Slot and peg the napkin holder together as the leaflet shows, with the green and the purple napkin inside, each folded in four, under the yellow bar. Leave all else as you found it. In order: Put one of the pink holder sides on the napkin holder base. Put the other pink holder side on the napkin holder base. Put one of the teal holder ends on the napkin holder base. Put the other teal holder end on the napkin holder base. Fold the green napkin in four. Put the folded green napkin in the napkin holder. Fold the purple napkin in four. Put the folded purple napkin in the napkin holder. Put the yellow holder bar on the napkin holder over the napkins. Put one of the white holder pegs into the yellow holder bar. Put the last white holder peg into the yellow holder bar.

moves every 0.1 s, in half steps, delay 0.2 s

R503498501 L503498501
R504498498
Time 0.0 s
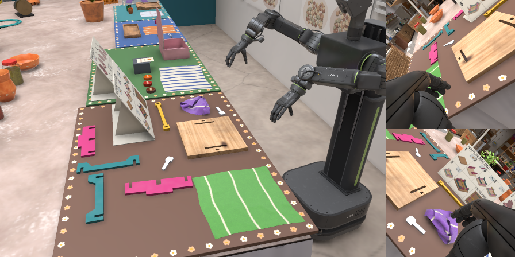C531 R554651658500600500408500462081t513490603i518589604m503590605r489590602l476588586e608614736 L590673558500600500592500538080t513510603i518411604m503410605r489410602l476412586e673619521

R510500493494502497500
R519502481485502488500
R532504466473506478500 L502500499
R543504453463508467500e497504499
R556500439452514455500e497504499
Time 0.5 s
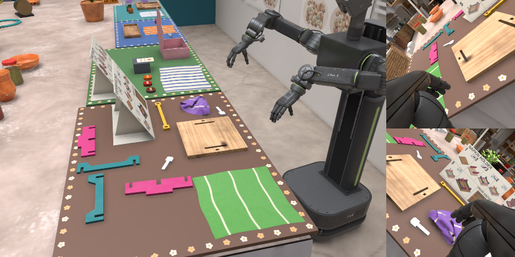C531 R557651655506600492407503463081t513490603i518589604m503590605r489590602l476588586e608614736 L591673558500600500592500538080t513510603i518411604m503410605r489410602l476412586e673619521

R569490428441518443500e497506499
R577476419432526430500e498508501
R582458415427532416500e499508503
R580438416422540403500e499510503
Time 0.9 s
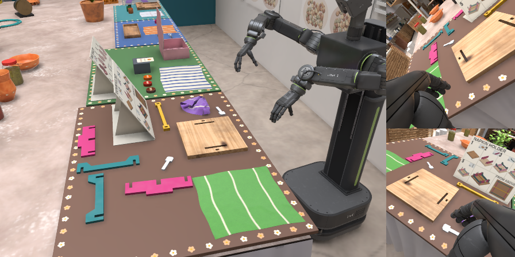C531 R568650642533585460407521469081t513490603i518589604m503590605r489590602l476588586e607615737 L590673558500600500592500538080t513510603i518411604m503410605r489410602l476412586e673619521

R569418419420546386500e497516504
R551400429419552371500e497516504
R526388441421556356500e498518505
R498386458425558343500e497518504
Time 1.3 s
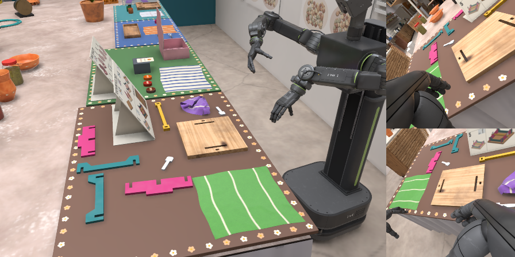C531 R580638628554536424422557472081t513490603i518589604m503590605r489590602l476588586e607616737 L591673558500600500592500538080t513510603i518411604m503410605r489410602l476412586e673619521

R469394475430560331500e498520505
R440416493434560320500e500516504
R417442509438558316500e500516504
R398470526440558319500
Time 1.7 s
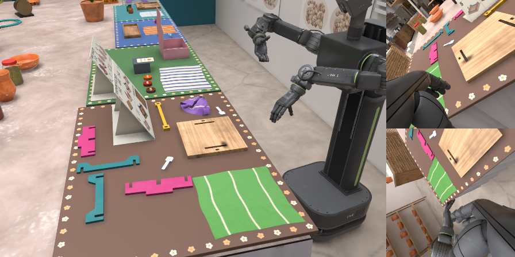C531 R576615620507453412494588452081t513490603i518589604m503590605r489590602l476588586e607620738 L590673558500600500592500538080t513510603i518411604m503410605r489410602l476412586e673619521

R388496540445560328500
R392526552451562336500
R408556557458560341500e500516504
R434582555464556345500e497522504
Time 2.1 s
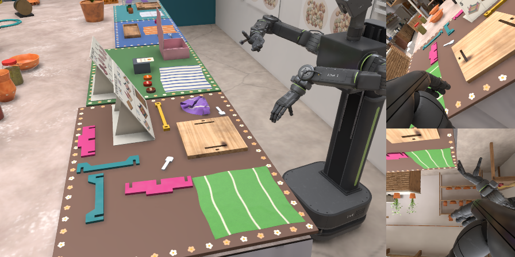C531 R555612627428463442544540420081t513490603i518589604m503590605r489590602l476588586e607622739 L590673558500600500592500538080t513510603i518411604m503410605r489410602l476412586e673619521

R465602550472550350500e497522504
R498610544479544355500e499516503
R528608537485538363500e501508502
R551596530491530374500e501508502
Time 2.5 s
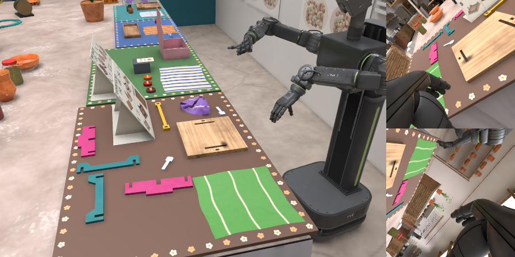C531 R546631637411534470527487405081t513490603i518589604m503590605r489590602l476588586e607625739 L590673558500600500592500538080t513510603i518411604m503410605r489410602l476412586e672619521

R568580523495524386500e500506500
R577564518498518397500e500506500
R578550516502514409500e496510497
R574534511502510422500e496508497
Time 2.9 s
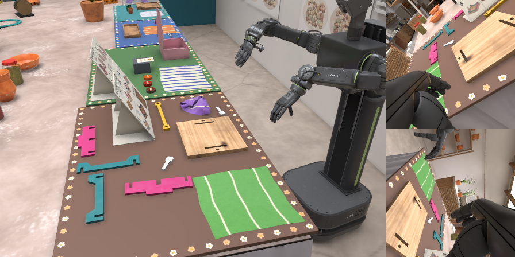C531 R555647641445581479499473404081t513490603i518589604m503590605r489590602l476588586e608626740 L591673558500600500592500538080t513510603i518411604m503410605r489410602l476412586e673619521

R564522510503506437500
R553514506502504452500
R539506505503502467500
R522502502
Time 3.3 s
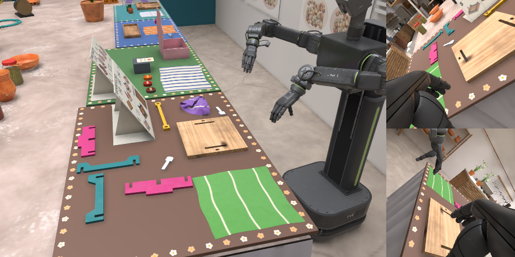C531 R569654644488598482481480404081t513490603i518589604m503590605r489590602l476588586e608628741 L590673558500600500592500538080t513510603i518411604m503410605r489410602l476412586e673619521

R510500502501500493500
hold
hold
hold
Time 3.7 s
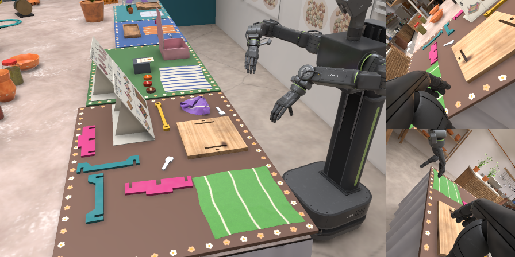C531 R572654644496598483479482404081t513490603i518589604m503590605r489590602l476588586e608628741 L590673558500600500592500538080t513510603i518411604m503410605r489410602l476412586e673619521

hold
hold
R504498500
hold
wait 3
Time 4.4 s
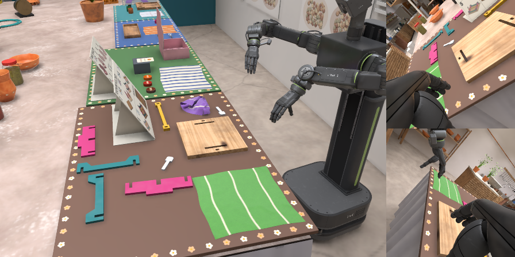C531 R573654644496598483479482404081t513490603i518589604m503590605r489590602l476588586e608628741 L590673558500600500592500538080t513510603i518411604m503410605r489410602l476412586e673619521

Lr500501500
Li501500500r500515501l500505502
Li502500500m501500500r500540492l503528506
Lm502500500r502553468l506550491
Lr502538454l506548467
Ll502527462
